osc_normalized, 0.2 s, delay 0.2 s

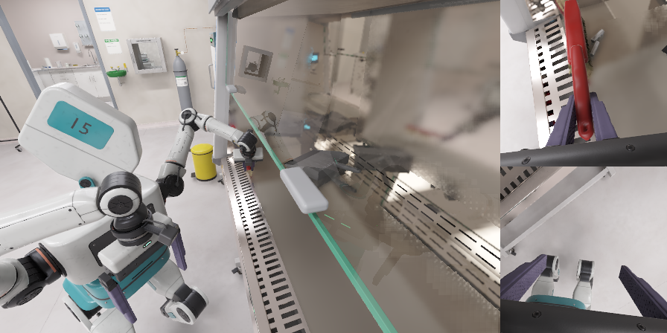R 395 -79 148, 0 0 -100, 0 -100 0, 128. L 192 604 50, -34 48 -81, 82 57 0, 23. Camera 756 -226 629, -48 72 -49, 84 53 -5

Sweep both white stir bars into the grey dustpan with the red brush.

[0.000, 0.000, 0.000, 0.000, 0.000, 0.000, -1.00, 0.133, 0.128, 0.000, -0.003, -0.009, 0.042, 1.00]
